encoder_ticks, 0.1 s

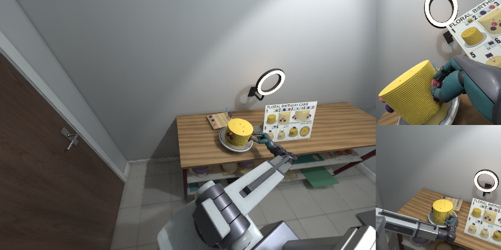R joints 87 72 113 86 -82 -35, 307 -541 972, 80 53 -26, 58 -79 18, 20, tips 15 29 122, 24 62 123, 6 65 122, -8 29 64, -17 31 56. Torso joints 673. Base. Camera 24 131 1655, 62 -33 -71, -47 -88 0
3036,2870,113,3027,1111,1653,20,15,29,122,24,62,123,6,65,122,-8,29,64,-17,31,56,673,0,0,2048

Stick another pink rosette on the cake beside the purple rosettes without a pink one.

3036,2869,113,3027,1111,1652,5,15,39,119,23,58,122,6,59,120,-8,29,63,-16,31,57,673,0,0,2048
